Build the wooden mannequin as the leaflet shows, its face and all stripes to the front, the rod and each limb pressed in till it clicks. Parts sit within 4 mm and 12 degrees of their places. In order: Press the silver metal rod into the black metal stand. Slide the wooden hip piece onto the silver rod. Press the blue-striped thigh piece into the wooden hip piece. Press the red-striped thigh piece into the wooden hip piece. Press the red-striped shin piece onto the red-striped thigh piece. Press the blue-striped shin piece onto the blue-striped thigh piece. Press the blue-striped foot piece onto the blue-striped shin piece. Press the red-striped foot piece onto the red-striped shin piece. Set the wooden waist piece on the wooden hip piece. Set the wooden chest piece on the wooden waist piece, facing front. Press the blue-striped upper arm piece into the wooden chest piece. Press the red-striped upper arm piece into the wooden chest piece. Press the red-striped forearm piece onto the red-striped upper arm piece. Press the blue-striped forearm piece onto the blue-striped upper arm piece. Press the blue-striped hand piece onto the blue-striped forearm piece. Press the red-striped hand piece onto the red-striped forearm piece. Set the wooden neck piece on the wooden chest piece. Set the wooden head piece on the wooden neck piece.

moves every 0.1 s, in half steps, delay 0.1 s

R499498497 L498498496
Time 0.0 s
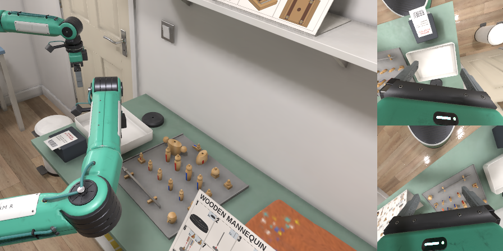C536 R448680459500600500468499595110e456637366 L394680569500600500468500595110e301625572

B503499501
B512498503
R499500497 L501498498 B524496506
B535495508
B544493510
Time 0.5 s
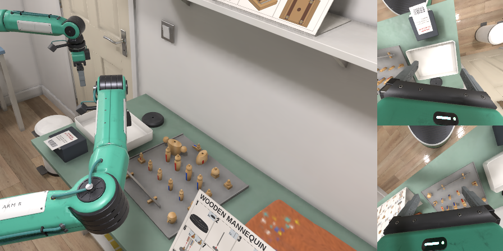C536 R455680463500600500467500594110e465638370 L400680571501600500467500594110e308625573

B551492512
B555491513
B555491513
B553492512
B547493511
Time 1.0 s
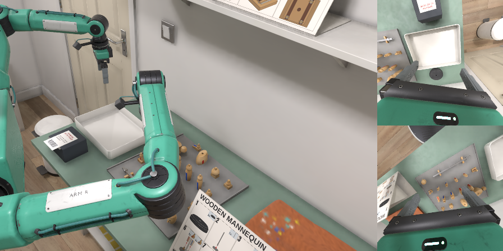C536 R479680472500600500463500593110e489637379 L420680579500600500463500593110e324625576

B539494509
B528495507
B516497504
hold
hold
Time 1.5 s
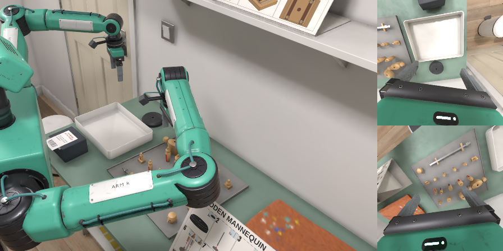C536 R493680479499600500460500592110e508637387 L431680584500600500460500592110e336626579

hold
hold
hold
hold
hold
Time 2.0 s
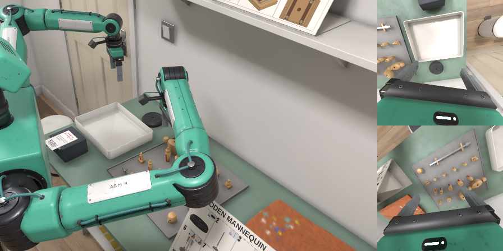C536 R493680479500600500461500592110e508637387 L431681584500600500460500592110e337625579

hold
hold
hold
E501500
E517498
E545495
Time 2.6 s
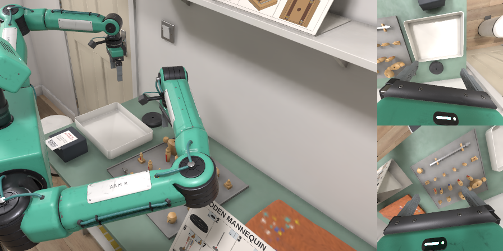C536 R492680479500600500461500592110e508637387 L430680584500600500460500592110e337625579

E577492
E596490
E595490
E571492
hold
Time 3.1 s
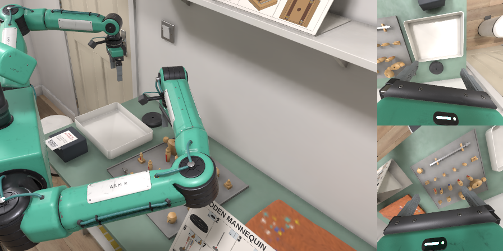C536 R492680479500600500461500592110e508637387 L430680584500600500460500592110e337625579

hold
hold
hold
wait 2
R499498494500502500500
R503500479506512504500
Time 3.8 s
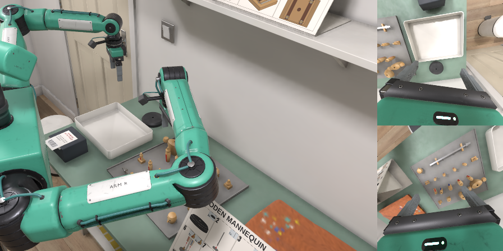C536 R492680479500600500461500592110e508637387 L430680584500600500460500592110e337625579

R510500460511522506500
R517502446515530508500
R518500443516532510500
R517502441515534513500
R517504441515534513500
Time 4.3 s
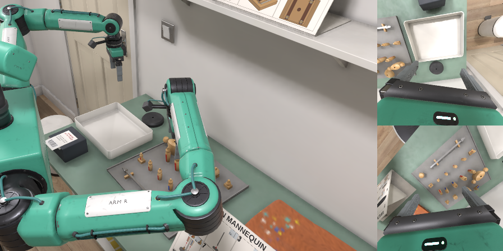C536 R496681466493599513486486598110e509643367 L430680584500600500460500592110e337625579

R519506442514534516500
R522508443514532516500
R522510443512532516500
R525510444512532516500e482524418
R526512446513532518500
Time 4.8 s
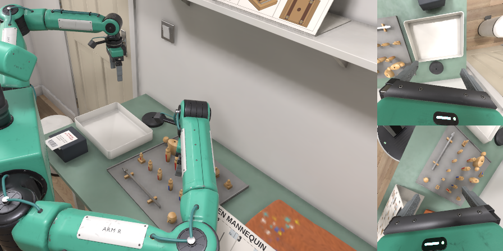C536 R502683454487595527515475596110e508649350 L430680584500600500460500592110e337625579

R527512445511532519500
R531514448510532522500
R534518449510532522500
R538520454510530522500
R541520454510530522500
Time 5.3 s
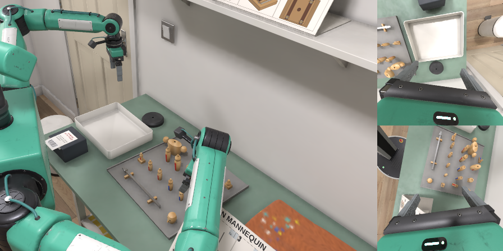C536 R510687440479589541547472584110e501656330 L430680584500600500460500592110e337625579

R543522460509530524500
R545522464510528526500
R546524467508528527500
R548524471507528525500e486516480
R543522478506522522500e493510490
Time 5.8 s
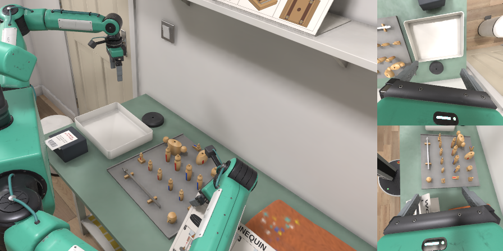C536 R522693431472579554573480566110e495663320 L430680584500600500460500592110e337625579

R534520484506516517500
R520514491502510510500
R507506497
R502504499
hold
hold
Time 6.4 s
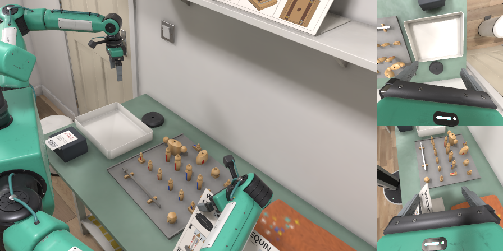C536 R528696428470575559581488557110e494664318 L430680584500600500460500592110e337625579

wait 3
L499498498
L498500501502500499500
L497504504504498498500
L495510509506496499500
L495516513508494498500
L494522520512492497500
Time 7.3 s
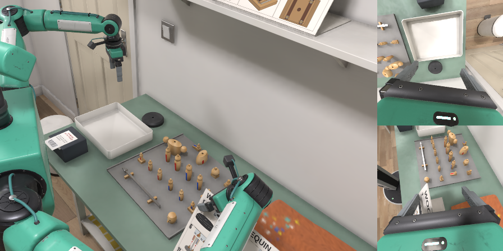C536 R528696428470575559581488557110e494664318 L430682585501600502459498591110e336626580

L493526523515490495500
L492528526518490496500
L493532528517490494500
L494534529521488492500
L496538529522488490500e488526503
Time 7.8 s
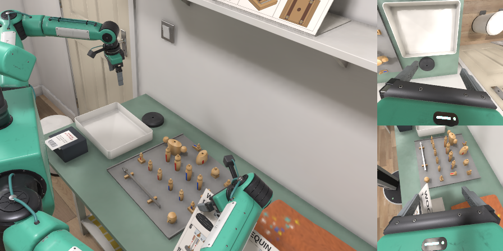C536 R528696428470575559581488557110e494664318 L428689592504599516451488587110e333632581

L499538527523490487500e486528502
L505538524524492484500
L509538520526492481500
L516538515526494479500
L523534507524496476500e491546504
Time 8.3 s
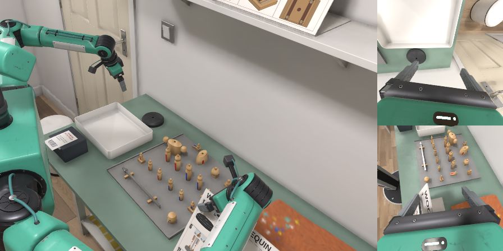C536 R528696428470575559581488557110e494664318 L429701600515591539441477577110e328645582

L532528498524500471500e493548503
L548520489523508465500e495556503
L566512476523516459500
L585502460520524453500
L608484443520538449500e511584504
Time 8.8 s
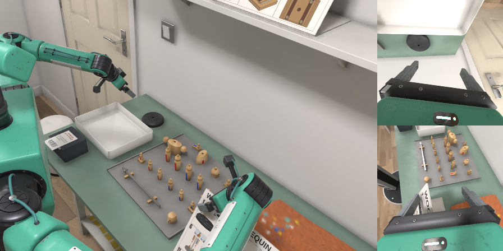C536 R528696428470575559581488557110e494664318 L440707599539575553438479575110e327656583

L628462424524554447500e524580504
L638438404528568447500e535578504
L632426381534574449500e546576503
L618420356538576449500e553570504
L599414330542580449500e563562503
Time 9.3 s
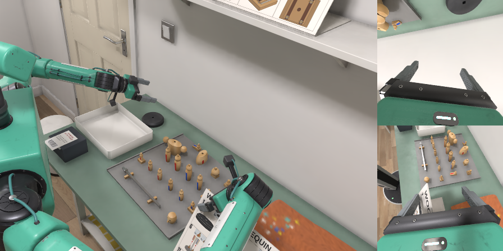C536 R528696428470575559581488557110e494664318 L475694574591530528478479595110e337680584

L576416305547582449500e574554503
L549422289551584449500e582546501
L522436278556584450500e591534501
L492454272559586450500
L466478277561584451500
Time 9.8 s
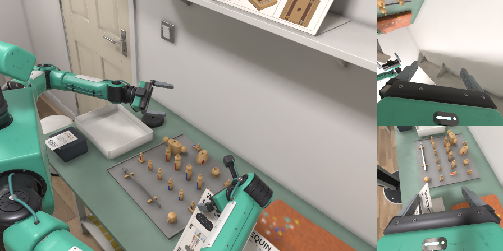C536 R528696428470575559581488557110e494664318 L490677527594492467523442578110e354689584

L444500290564584452500e603508494
L427526311567584455500e604498491
L416550339569582459500e603484489
L411570367569580459500e602472487
L411586400569576463500
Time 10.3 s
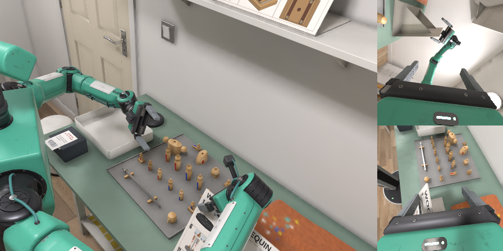C536 R528696428470575559581488557110e494664318 L475680475542502409525404509110e380689583

L417596435571572467500
L426602469571570469500
L440598499571566471500e581444480
L456592523570560474500e574442479
L469580543567554478500e568438475
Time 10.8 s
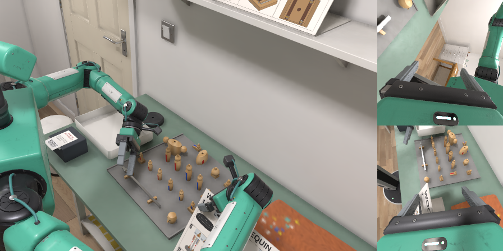C536 R528696428470575559581488557110e494664318 L455705460491556417481418447110e402678578

L482568557564550481500
L494554567563544484500
L503540572559538485500
L507526572554534488500
L512516567549530490500e533450480
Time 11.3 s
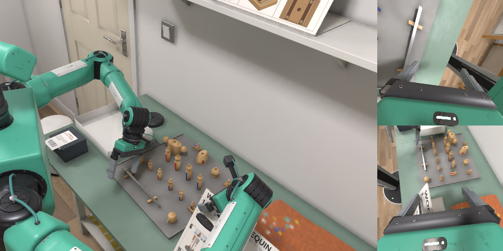C536 R529696428470575559581488557110e494664318 L451722476478593469442462428110e417664572

L514506562542524491500
L514500553538520491500
L514496544532516494500
L512494534524512495500
L507494525518508496500
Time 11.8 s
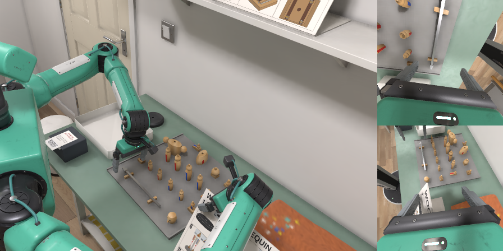C536 R529696428470575559581488557110e494664318 L455724492483598512425495434110e424652567

L503496516510504498500
L501498506504502500500
hold
hold
hold
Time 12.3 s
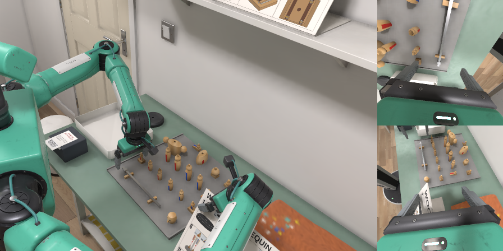C536 R529696428470575559581487557110e494664318 L456724495485597518423500436110e425651566

hold
hold
L497498499
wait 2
L498516501500500500460
L500536500500500500460
L499552498500500500460
L497558499500500500460
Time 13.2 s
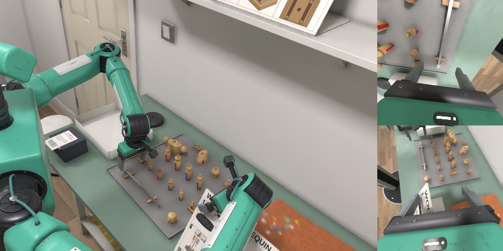C536 R529696428470575559581487557110e494664318 L456730495485597519423500436064e426655566

L498550501499500498462
L498538501
L499520498
hold
hold
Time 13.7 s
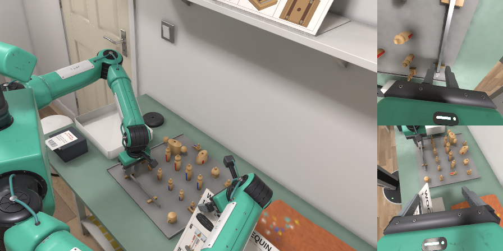C536 R529696428470575559581487557110e494664318 L456739495485597518423500436026e426660565

L498498501
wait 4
L499512503
L498528505e503508496
L497538504e506516493
L498538501
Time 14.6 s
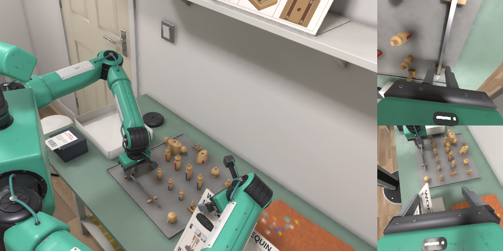C536 R529696428470575559581487557110e494664318 L456742495485597518423500436026e426661565

L498532501
L498522501
L499510498
hold
hold
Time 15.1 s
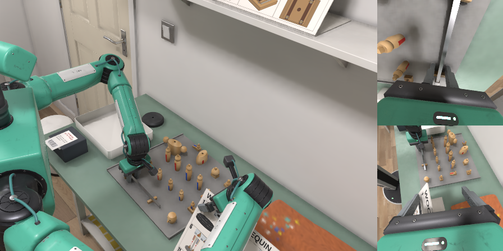C536 R529696428470575559581487557110e494664318 L456749495485597518423500436026e427665565

L498500501500498500474
hold
hold
hold
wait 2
L500478500
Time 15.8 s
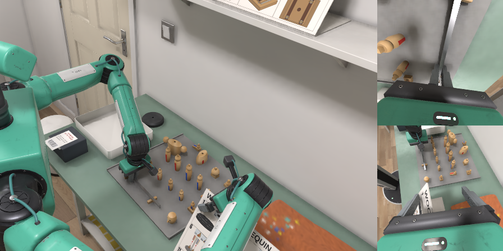C536 R529696428470575559581487557110e494664318 L456749495485597518424500436007e427665565

L501460502
L502448510495500494500
L505448524489500490500
L511448548481500483500
L516450568475500479500
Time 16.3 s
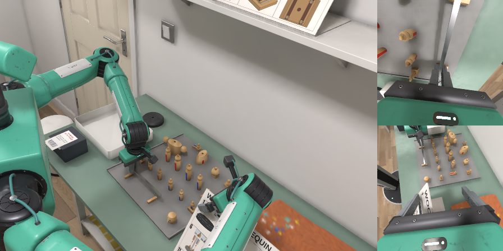C536 R529696428470575559581487557110e494664318 L458737500492599511423501436007e417659572

L521454583471500476500
L522458589471500476500
L522462594471498476500
L522466594471498476500
L521470596473500475500e383506524
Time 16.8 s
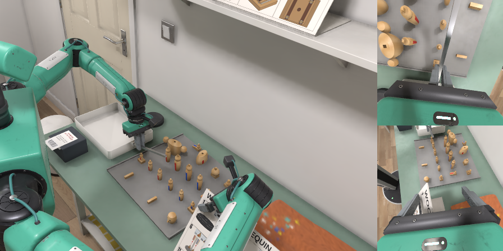C536 R529696428470575559581487557110e494664318 L463727521512598487424501435007e389658585

L521472596473500475500e395506516
L518472595470498474500e407508508
L515476597470498474500
L511476599473500475500
L507480600471500476500
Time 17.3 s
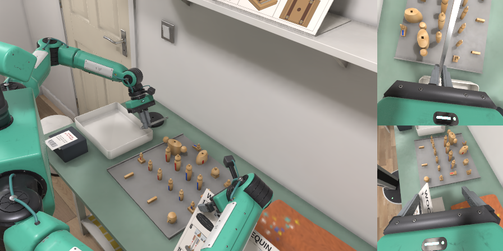C536 R529696428470575559581487557110e494664318 L468720550535585461424501435007e358661589

L503482600471500476500
L498484600471498476500
L491488599473498475500
L482492599472500473500
L470498596470500474500
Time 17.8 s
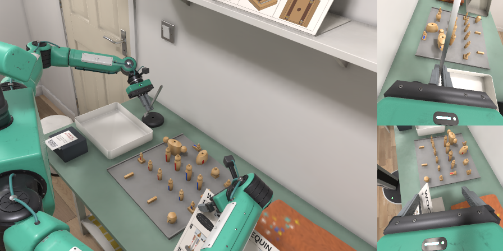C536 R529696428470575559581487557110e494664318 L467717574550565443425500434007e350664588

L460502589471500476500
L449510579471500476500e495512498
L443516567474500477500
L444520550477500480500
L453522531482500484500
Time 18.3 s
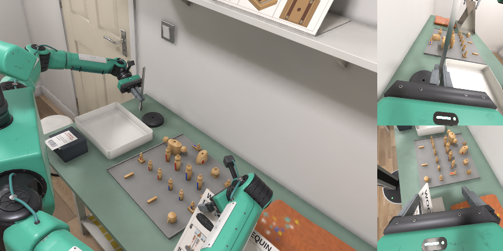C536 R529696428470575559581487557110e494664318 L454719596561537430425500434007e346668587

L472522515486500489500
L492520506489500492500
L513518499493500494500
L522514496
L518506496
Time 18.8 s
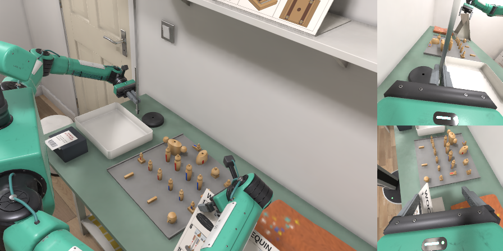C536 R529696428470575559581487557110e494664318 L452726599564523427425500434007e350674587

hold
hold
hold
hold
hold
hold
L501496497
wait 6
L521500497
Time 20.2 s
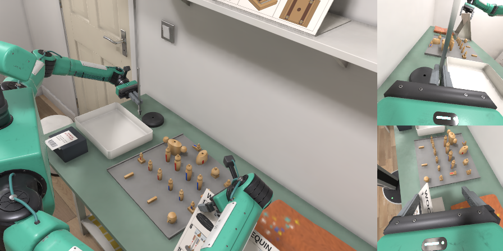C536 R529696428470575559581487557110e494664318 L453726599564524427425500434007e350674587

L542502496
L559502494499500498500
L560502496499498498500
L551502496
L538500496502498499500
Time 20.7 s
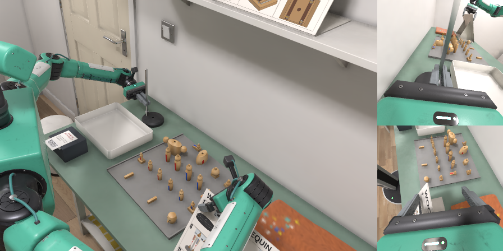C536 R529696428470575559581487557110e494664318 L464727598564523427425500434007e359678587

L521498497
hold
hold
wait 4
L499500498
L499504498
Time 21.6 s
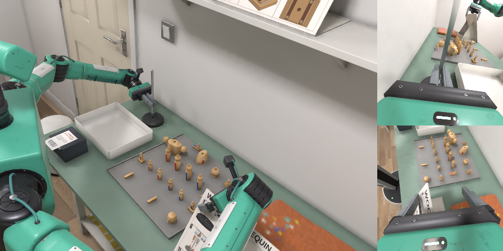C536 R529696428470575559581487557110e494664318 L469727598565523428426500433007e363679587

L499506498
L499504498
L499504498
L499502498
L499500498
